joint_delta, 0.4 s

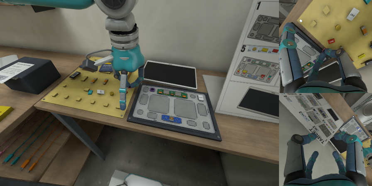R joints 117 52 -85 98 110 -102 -23, 442 -182 382, 10 -26 -96, 1 97 -26, 60, tips 0 -37 123, 36 0 123, 0 36 123, -36 0 123. L joints 64 35 -74 109 64 -87 0, 390 103 44, 8 1 -100, -8 100 0, 0, tips 0 6 122, 86 0 116, 0 -7 122, -89 0 115. Torso joints 429. Base. Head 13 46. Camera 156 18 259, 68 16 -72, 22 -97 0

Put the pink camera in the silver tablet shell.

R501500500499501499500499t500500500i500500500m500500500r500500500 L558338489340510503488500t500498499i500500500m500503498r499500499 E499499
